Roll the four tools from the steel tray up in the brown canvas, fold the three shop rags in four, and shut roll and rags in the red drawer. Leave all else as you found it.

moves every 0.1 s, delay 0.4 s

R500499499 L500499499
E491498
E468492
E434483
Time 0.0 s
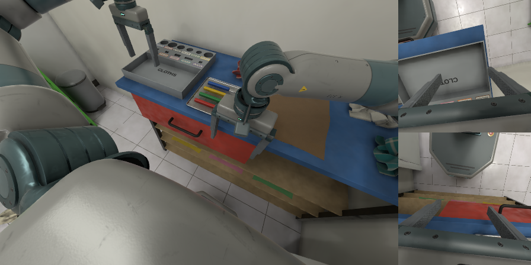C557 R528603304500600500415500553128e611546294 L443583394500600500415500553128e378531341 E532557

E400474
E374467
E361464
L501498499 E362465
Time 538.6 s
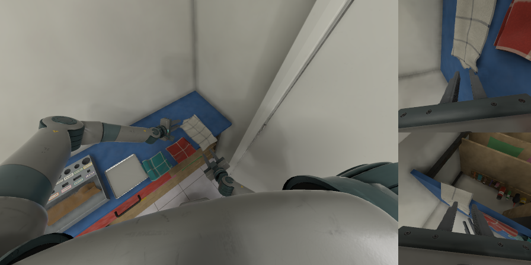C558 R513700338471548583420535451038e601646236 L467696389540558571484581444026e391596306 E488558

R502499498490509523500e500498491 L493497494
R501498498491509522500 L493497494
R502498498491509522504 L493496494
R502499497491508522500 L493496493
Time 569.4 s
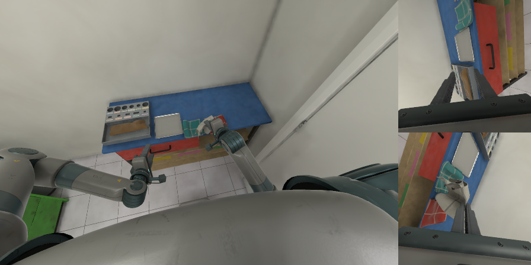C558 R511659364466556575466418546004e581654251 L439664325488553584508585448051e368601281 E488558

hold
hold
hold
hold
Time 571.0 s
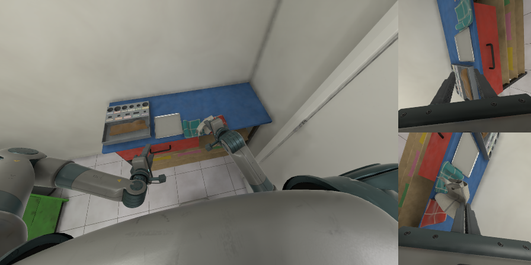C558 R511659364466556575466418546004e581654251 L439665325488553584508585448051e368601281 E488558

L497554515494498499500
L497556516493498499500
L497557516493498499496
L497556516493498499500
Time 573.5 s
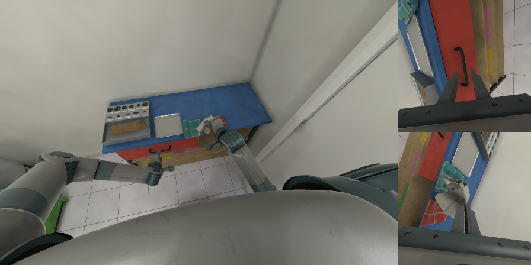C558 R511659364466556575466418546004e581654251 L436718341485569570514572432035e383615284 E488558

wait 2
L500505505503500500500
L498511510506499501496
L498516515508499501500
L497517516509499502500
L498517517509499502500
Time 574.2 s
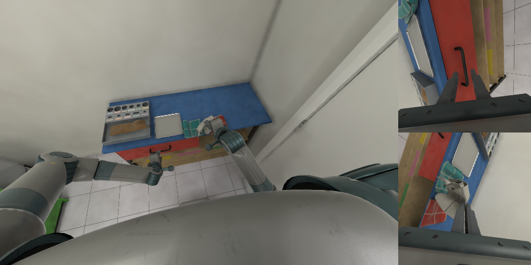C558 R511659364466556575466418546004e581654251 L436718341485569570514572432035e383615284 E488558

L497516516509499502500
L498512512
L499507506504500501497
L500502502502500500497
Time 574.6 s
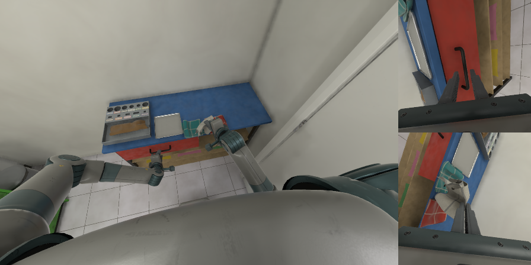C558 R511659364466556575466418546004e581654251 L435723346483563576514577438031e387619283 E488558

hold
hold
hold
hold
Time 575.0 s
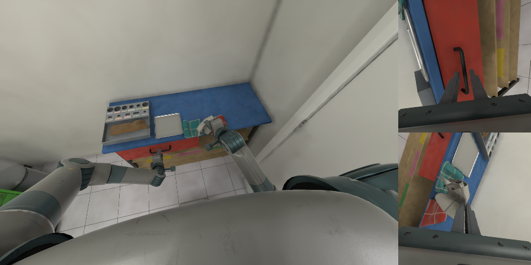C558 R511659364466556575466418546004e581654251 L434727349482558579513582444028e392624282 E488558

hold
L500500500
L499501502
L499502504
L498503505
L498504506
L498504506
L499504506
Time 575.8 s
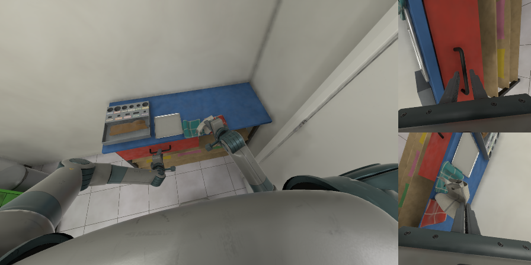C558 R511659364466556575466418546004e581654251 L434727350482557580513582444028e392624282 E488558

L498503506
L499503505
L499503505
hold
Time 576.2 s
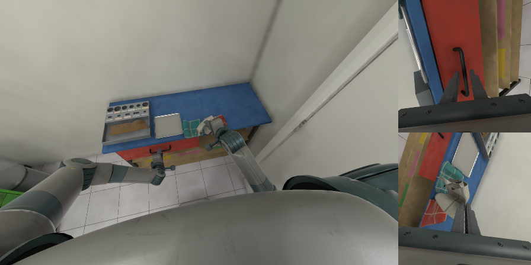C558 R511659364466556575466418546004e581654251 L433728352482557580513582444028e393625282 E488558

hold
hold
hold
L500499499
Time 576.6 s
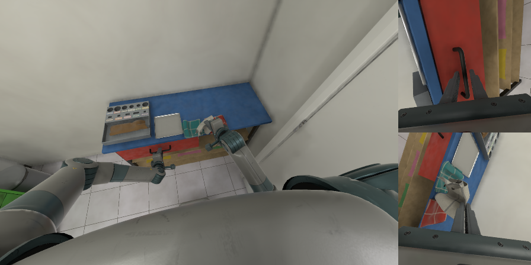C558 R511659364466556575466418546004e581654251 L433730354482557580513582444028e394625283 E488558

L500499499500500501472
hold
hold
hold
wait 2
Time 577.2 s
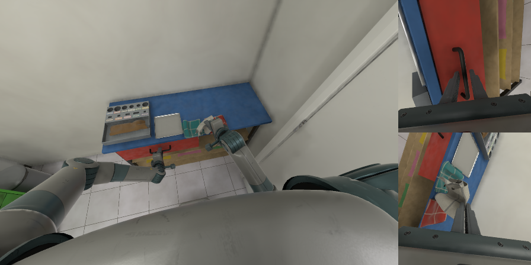C558 R511659364466556575466418546004e581654251 L433730354482557580513582444017e395625283 E488558

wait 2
L501499498
L502499495
L503499492
L503499488
L504499485
L505499482500500501500
L506499478
L507499475
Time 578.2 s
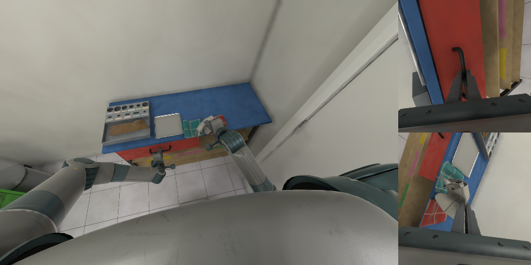C558 R511659364466556575466418546004e581654250 L433730354482557580513582444012e395625282 E488558

L508499473
L508499473
L508499472499500500500
L508499472
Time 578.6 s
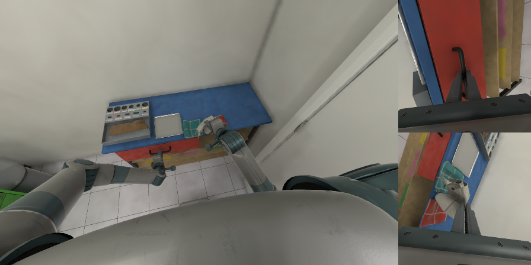C558 R511659364466556575466418546004e582654250 L433730351481556580513583445012e395626281 E488558

L508499471
L508499471
L508499473
L507499479
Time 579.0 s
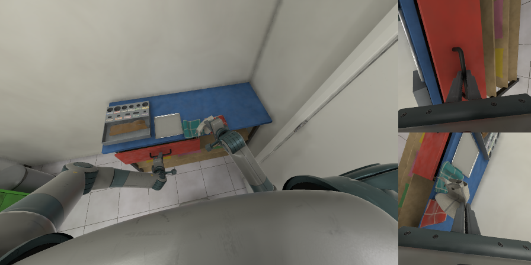C558 R511659364466556575466418546004e582654250 L435730346481556580513583445012e394627279 E488558

hold
L505499488
hold
hold
